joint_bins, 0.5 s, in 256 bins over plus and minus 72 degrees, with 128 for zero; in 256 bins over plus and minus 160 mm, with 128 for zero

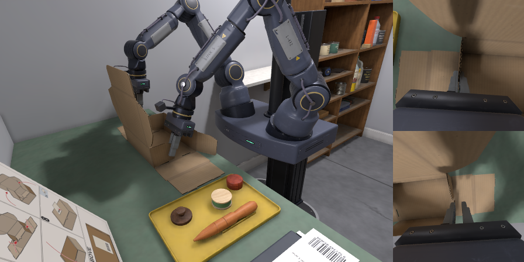R joints 7 23 9 96 -28 57 14, 493 -258 898, 12 0 -99, 1 -100 0, 15. L joints -44 44 -19 105 -37 25 60, 497 16 818, 41 0 -91, 0 -100 0, 2. Torso joints 417. Base. Camera 767 625 1205, -47 -77 -43, -83 55 -6

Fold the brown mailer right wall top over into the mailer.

148 137 122 111 134 136 99 0 128 128 128 128 128 128 128 1 128 128 128 128
